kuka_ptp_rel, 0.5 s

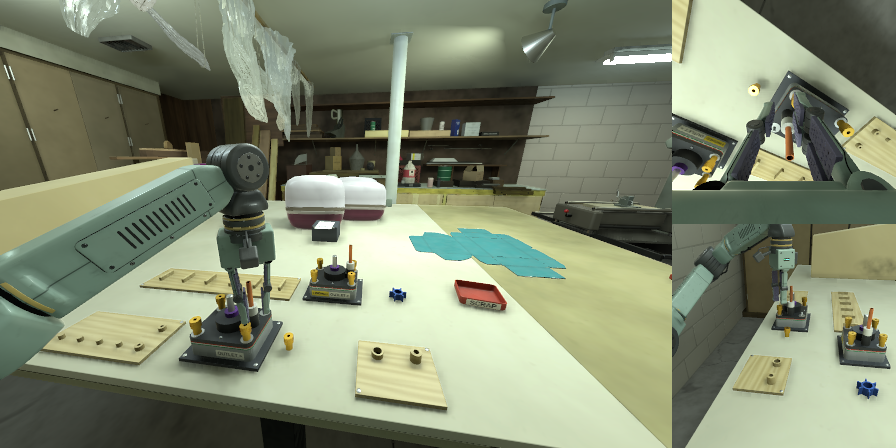R joints -53 116 57 97 57 115 119, 625 -28 116, 0 0 -100, -1 100 0, 24. Torso joints 598. Base. Camera 243 -35 374, 89 -36 -28, -37 -93 0

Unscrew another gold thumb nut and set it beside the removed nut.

PTP_REL {A1 -2.09, A2 -0.54, A3 -0.08, A4 0.52, A5 0.27, A6 0.00, A7 34.67}
SET_torso({t1 1.0})
